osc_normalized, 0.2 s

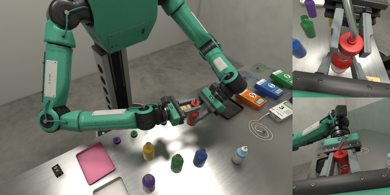R 552 16 176, 31 95 -3, 95 -32 -3, 31. L 555 15 111, -24 -73 -64, -95 31 0, 43. Camera 834 -429 711, -57 42 -70, 61 79 -2

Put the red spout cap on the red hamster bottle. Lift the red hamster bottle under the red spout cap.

[0.033, 0.003, -0.054, 0.029, 0.081, 0.002, 0.61, 0.000, 0.000, 0.000, 0.000, 0.000, 0.000, 0.40]
